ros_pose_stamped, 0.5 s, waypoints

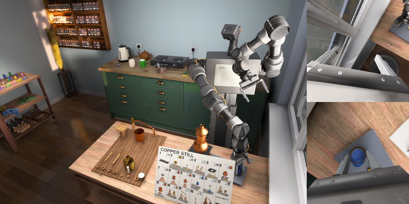R 588 71 48, 10 10 -99, 74 -68 0, 48. L 323 149 437, 22 55 -80, 9 -83 -55, 110. Base. Camera 1532 -152 1079, -82 -25 -51, -25 96 -7
right_pose: {position: {x: 0.5876, y: 0.0713, z: 0.0483}, orientation: {x: -0.914, y: -0.400, z: -0.065, w: 0.028}}
right_gripper: {position: 0.0484}
left_pose: {position: {x: 0.3228, y: 0.1489, z: 0.4370}, orientation: {x: -0.950, y: -0.010, z: -0.120, w: 0.289}}
left_gripper: {position: 0.1100}
base: {forward: 0.0000, left: 0.0000, turn_left: 0.000}

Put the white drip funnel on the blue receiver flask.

right_pose: {position: {x: 0.5889, y: 0.0665, z: 0.0833}, orientation: {x: -0.914, y: -0.400, z: -0.065, w: 0.027}}
left_pose: {position: {x: 0.3234, y: 0.1485, z: 0.4370}, orientation: {x: -0.950, y: -0.010, z: -0.120, w: 0.290}}
base: {forward: 0.0000, left: 0.0000, turn_left: 0.001}
